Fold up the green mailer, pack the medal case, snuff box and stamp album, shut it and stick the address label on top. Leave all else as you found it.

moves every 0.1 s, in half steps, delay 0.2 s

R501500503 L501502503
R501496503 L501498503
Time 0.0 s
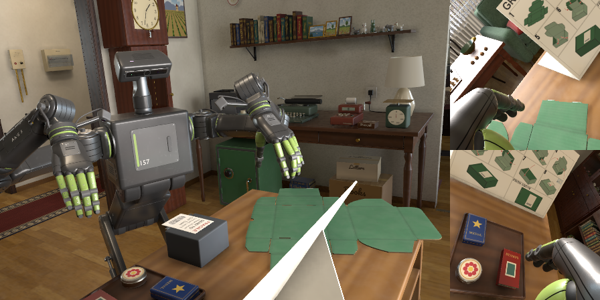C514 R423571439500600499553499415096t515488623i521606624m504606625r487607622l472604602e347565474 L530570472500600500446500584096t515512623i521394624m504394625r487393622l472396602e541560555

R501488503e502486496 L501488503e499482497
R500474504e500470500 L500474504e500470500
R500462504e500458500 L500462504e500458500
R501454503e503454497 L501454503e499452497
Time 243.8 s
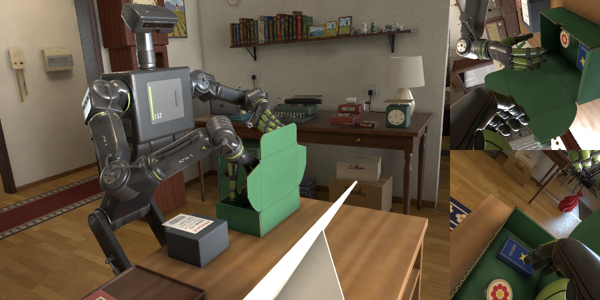C514 R510593498500600500560500580092t515493625i521600625m504600625r487600622l473600605e429574479 L549567557571547448559500581057t515490624i521417625m504418625r488417622l473415609e527554675

R438496415
R437498417500502500500
R434500418
R433502418496500498500
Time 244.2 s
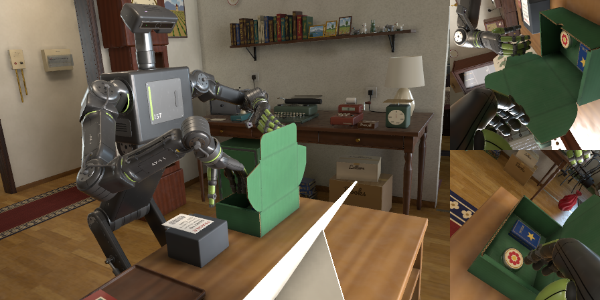C514 R496590480500600500560499580092t515493625i521600625m504600625r487600622l473600605e417571473 L548567557571547448559500581057t515490624i521417625m504418625r488417622l473415609e527554675

R433502418492500494500
R433502422489500491500
R433502422486500488500
R431504421482498486500
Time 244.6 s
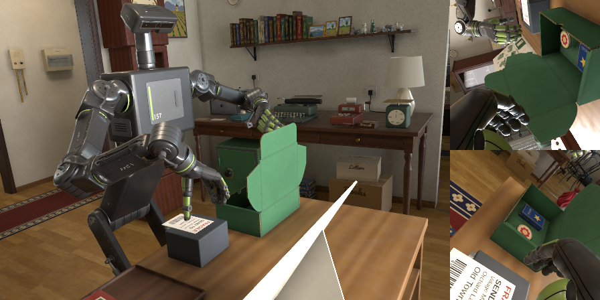C514 R482590461503600498561500580092t515493625i521600625m504600625r487600622l473600605e405567470 L548567557571547448559500581057t515490624i521417625m504418625r488417622l473415609e527554675

R430506423480498485500
R430506423481500483500
R430506423481500483500
R430506423481500483500
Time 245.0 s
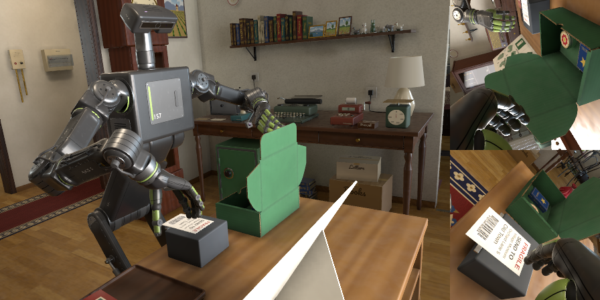C514 R467590444513598486560504580092t515493625i521600625m504600625r487600622l473600605e391563469 L548567557571547448559500581057t515490624i521417625m504418625r488417622l473415609e527554675

R429508425482500486500
R431510426485500489500
R431512426490500492500
R436528430493500495500
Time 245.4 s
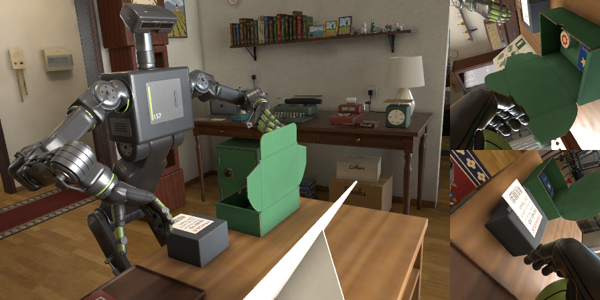C514 R452591426525593473561507579092t515493625i521600625m504600625r487600622l473600605e379560470 L548567557571547448559500581057t515490624i521417625m504418625r488417622l473415609e527554675

R444548437
R458556454t500501500
R471550471
R485532485
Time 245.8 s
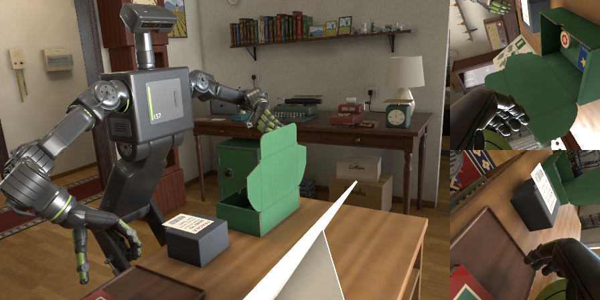C514 R438597410529590468561508579092t515493625i521600625m504600625r487600622l473600605e380558470 L548566557571547448559500581057t515490624i521417625m504418625r488417622l473415609e527554675

hold
hold
hold
R501506507508502501500t500505500i500494500m500493501r500496499
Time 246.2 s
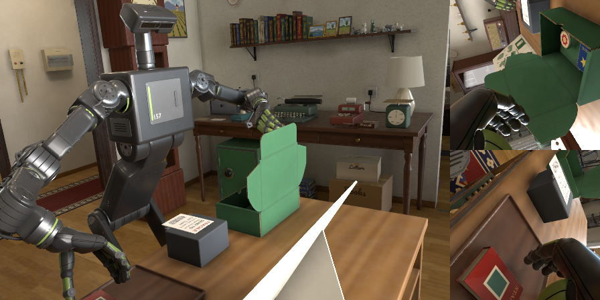C514 R434604406529590468561508579091t515494625i521600625m504600625r487600622l473600605e383559469 L548567557571547448559500581057t515490624i521417625m504418625r488417622l473415609e527554675

R502516512516506502500t500511500i500488500m500487501r500490499l500496502
R504532512514506504500t500511500i500489500m500488500r500489500
R503544508508502501500t500510500i500489500m500488500r500487500l500495502
R500544504t500510500i500489500m500489500r500488500l500492503
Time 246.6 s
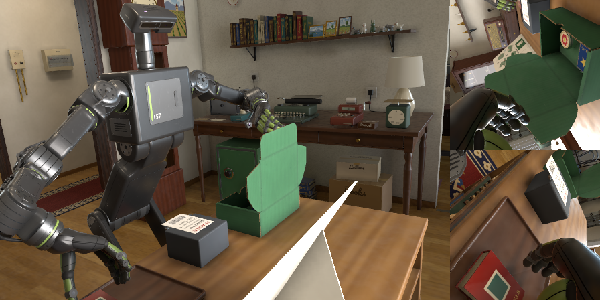C514 R434606407528592473562504578078t515500625i521593626m504594626r487595621l473599605e385559468 L548567557571547448559500581057t515490624i521417625m504418625r488417622l473415609e527554675

R499536502t500509500i500496500m500495500r500495500l500488503
R499522502t500497500i500496500m500496500r500496500
Rt500503499m500498499r500495500l500489500
Rt501511499i500492499m500496499
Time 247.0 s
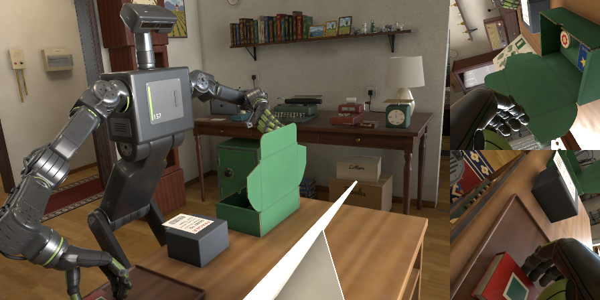C514 R435615408527593476563501578055t515511625i521581626m504581626r487581621l473589609e389561468 L548567557571547448559500581057t515490624i521417625m504418625r488417622l473415609e527554675

Rt501521498i500491499m500496499
Rt501519498i500491499m500496499r500497500
Rt501521497i500488498m500492499l500497500
hold
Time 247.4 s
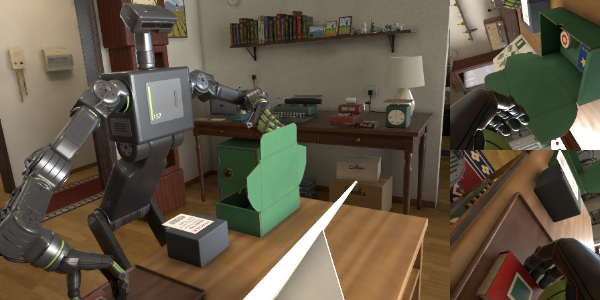C514 R435616408527593476563502578053t516512625i521580625m504580625r487577622l473577609e390561468 L548567557571547448559500581057t515490624i521417625m504418625r488417622l473415609e527554675

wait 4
R499470502
R500440504
R507420514
R518416529t500520498r501497499
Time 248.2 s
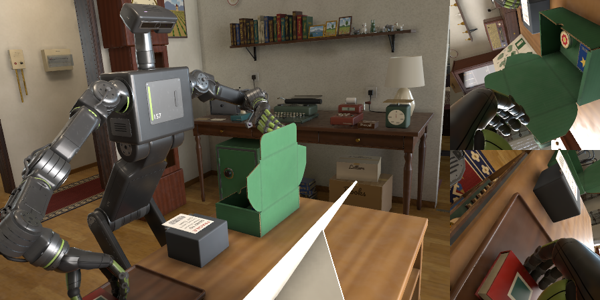C514 R435613408527593476563502578053t516511624i521579625m504579625r487576622l473575609e389561468 L548567557571547448559500581057t515490624i521417625m504418625r488417622l473415609e527554675

R536428550
R550448567502498501500
R562466576t499519498i500489499r500499500e478504510
R568478576500498500500t499518498i500490499m501494499
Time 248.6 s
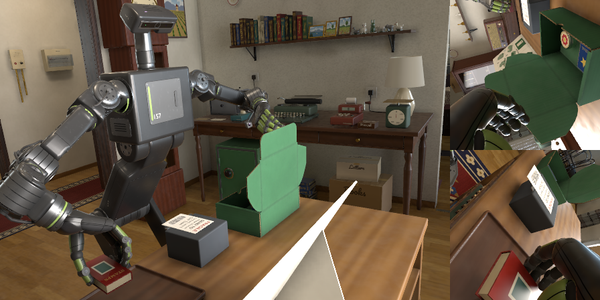C514 R439597414527593476563502578053t516511625i521579625m504579626r488574621l473575609e381559469 L548566557571547448559500581057t515490624i521417625m504418625r488417622l473415609e527554675

R571488575501496498500t499517498
R573492574501496498500i500491499
R573494574501496498500t500516498
R571496573
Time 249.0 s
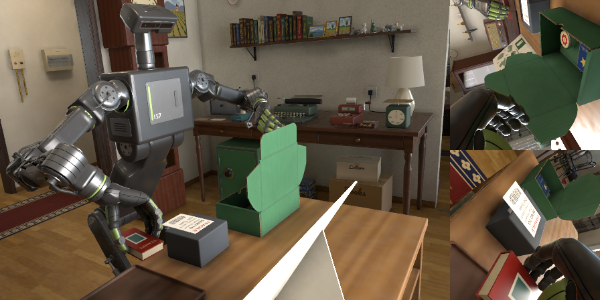C514 R454591430527593476562502579053t515511625i521579625m504579626r488575621l473575609e379561471 L548567557571547448559500581057t515490624i521417625m504418625r488417622l473415609e527554675

R568498576
R566500582
R562500585t500518498i499490499r500499500
R559500583500500500500
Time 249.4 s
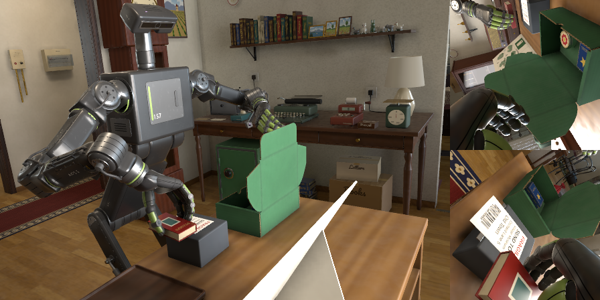C514 R470590446527593477560502580053t515511625i521579625m505579626r488575621l473575609e385566472 L548567557571547448559500581057t515490624i521417625m504418625r488417622l473415609e527554675

R558500585t501519498
R559500583t501518498i500490499
R559502583
R560502584
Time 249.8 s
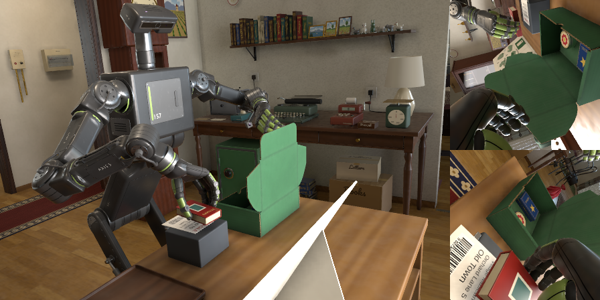C514 R484590464527593477560502580053t515511625i521579625m505579626r488575621l473575609e393571473 L548567557571547448559500581057t515490624i521417625m504418625r488417622l473415609e527554675

R563500583t500516498
R564500581
R564502581
R563504578e575520527
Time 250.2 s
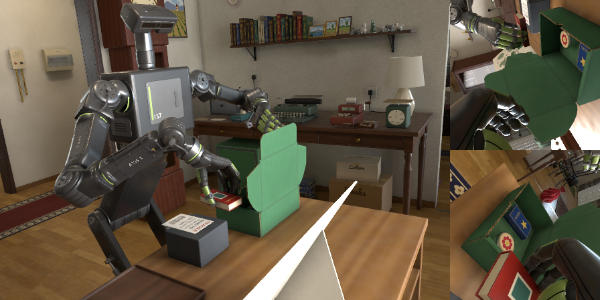C514 R498590482527593477560502580053t515511625i521579625m505579626r488575621l473575609e405576475 L548567557571547448559500581057t515490624i521417625m504418625r488417622l473415609e527554675

R563506578
R562506580t501517498
R562508580
R561512577
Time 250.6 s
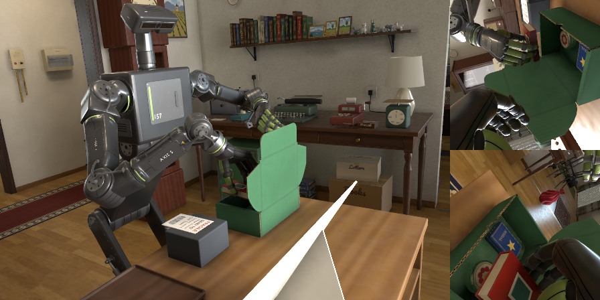C514 R512591499527593477560502580053t515511625i521579625m505579626r488575621l473575609e422580481 L549567557571547448559500581057t515490624i521417625m504418625r488417622l473415609e527554675

R553530570
R543550559
R522562535
R505562513
